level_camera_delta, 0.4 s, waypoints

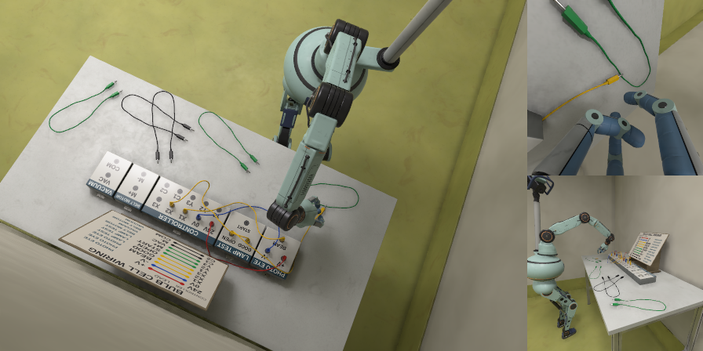R 342 1447 331, 57 79 22, 79 -60 12, 33, tips 0 28 103, 20 12 147, -20 11 146. Base. Camera 1531, 11 95 30, 99 -11 0

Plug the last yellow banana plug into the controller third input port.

R530510499488449501499t500500499i501500500m500500500 B500500500
